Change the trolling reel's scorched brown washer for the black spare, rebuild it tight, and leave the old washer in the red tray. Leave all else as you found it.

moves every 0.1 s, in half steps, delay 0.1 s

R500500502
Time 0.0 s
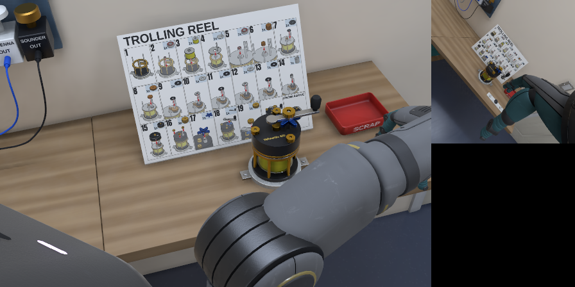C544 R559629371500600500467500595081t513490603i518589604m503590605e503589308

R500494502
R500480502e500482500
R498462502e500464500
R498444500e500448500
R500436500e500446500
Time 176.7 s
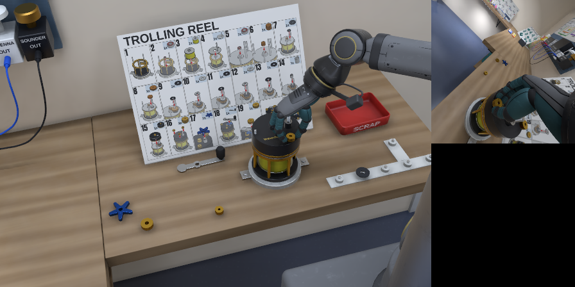C544 R529672430502600501400502501017t513524604i520554605m506554605e612616384

R500502498499632504500i500502500m500502500e420334409
R500502498499626504500e365336411
R500504498498622502500m500501500e312350409
R500504498498618500500e284386407
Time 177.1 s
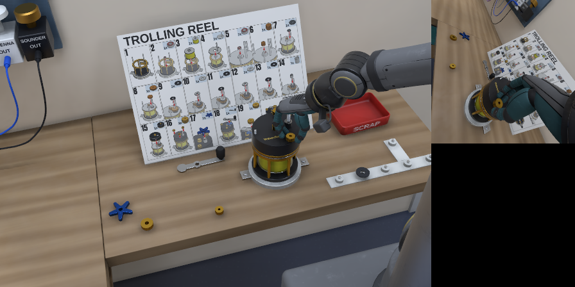C544 R529672430501600499435501576021t513523604i520556605m505556605e594583365

R498500500500614502500
R500492502504614501500i500501500
R503492506504620501500
R503492508504632499500
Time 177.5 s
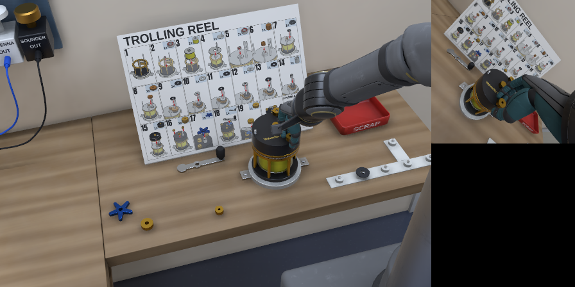C544 R528672429500600499495501600021t513523604i520556605m506556606e569575356

R505496509502640500500m499501500e490534597
R501500504500644500500e483548614
R500502500500644498500
R502502498498644498500t500501500i500499500m500498500
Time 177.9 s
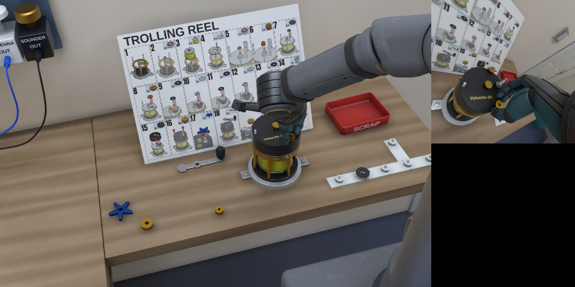C544 R528672430499600501569500572022t513523604i520557605m505557605e566581372

R501504496498644498500t500504500i500495500m500495500
R501504496498640498500m500494500e461568579
R501504496498606498500t499504500i500495500m500494500
R502502498498560498500t500504500i500495500m500499499
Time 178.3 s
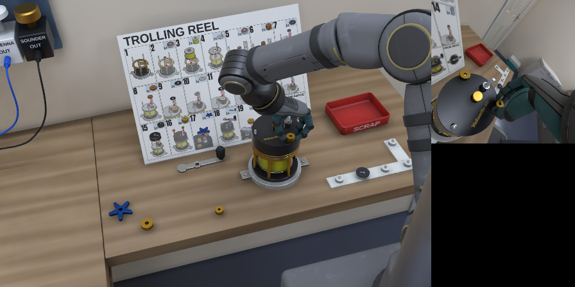C544 R528672430499600501600501509015t513525604i520553605m505553606e561589382

Rt499500500i500498500m500498499
Rt501505498m500496498
Rt501509497i499497498m500494498
Rt501510497i499496498
Rm500494498
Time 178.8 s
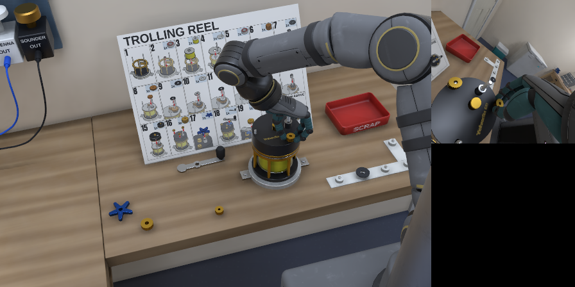C544 R529672430500600500600500492012t513527604i520550605m506551605e559593386

Ri499496499
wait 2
R502498498500456500500
R502498500500410500500
R502496500500374500500e535442436
R500496500500364500500t501511497i499495498m499494498
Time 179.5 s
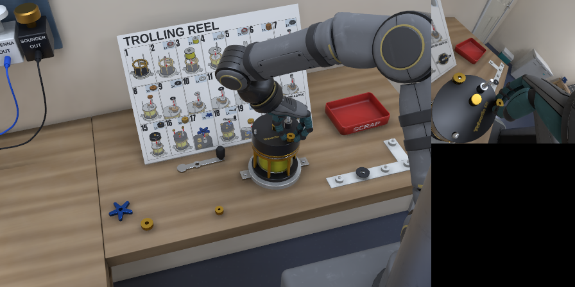C544 R529672430500600500598500521012t514527604i520550605m506550605e562587381

R500496500500362500500t501513496i499494498
R500496500500362500500t501514495m499493497
R502496500500362500500
R502496500500364500500
